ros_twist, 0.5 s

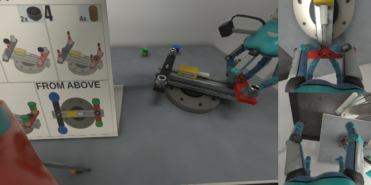R 492 -310 360, 0 0 -100, 0 100 0, 126, tips 0 -73 123, 72 0 123, 0 72 123, -72 0 123. L 467 -55 91, 0 0 -100, 57 82 0, 40, tips 0 24 121, 23 0 121, 0 -30 122, -28 0 122. Base. Head 34 46. Camera 143 45 257, 58 39 -72, 56 -83 0

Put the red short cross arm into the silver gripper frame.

right_twist: {linear: {x: 0.000, y: 0.000, z: 0.000}, angular: {x: 0.00, y: 0.00, z: 0.00}}
right_gripper: {position: 0.126}
right_thumb: {thumb_x: 0.000, thumb_y: 0.000, thumb_z: 0.000}
right_index: {index_x: 0.000, index_y: 0.000, index_z: 0.000}
right_middle: {middle_x: 0.000, middle_y: 0.000, middle_z: 0.000}
right_ring: {ring_x: 0.000, ring_y: 0.000, ring_z: 0.000}
left_twist: {linear: {x: 0.000, y: 0.001, z: -0.024}, angular: {x: 0.00, y: 0.00, z: 0.00}}
left_gripper: {position: 0.025}
left_thumb: {thumb_x: 0.000, thumb_y: 0.000, thumb_z: 0.000}
left_index: {index_x: 0.000, index_y: 0.000, index_z: 0.000}
left_middle: {middle_x: 0.000, middle_y: 0.000, middle_z: 0.000}
left_ring: {ring_x: 0.000, ring_y: 0.000, ring_z: 0.000}
cmd_vel: {linear: {x: 0.000, y: 0.000}, angular: {z: 0.000}}
head: {pan: 0.00, tilt: 0.00}
